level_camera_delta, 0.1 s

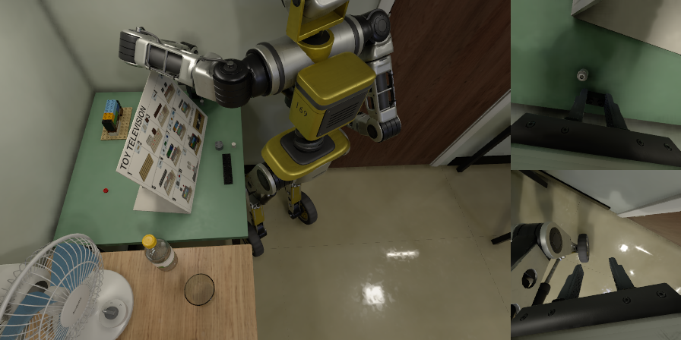R 366 1102 819, 0 100 0, 74 0 67, 48. L -215 898 892, 0 100 0, -100 0 -1, 30. Base. Camera 1677, 3 86 51, 100 -4 0

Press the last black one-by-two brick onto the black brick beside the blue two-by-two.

R500500500 L500487500500500500470 B500500500
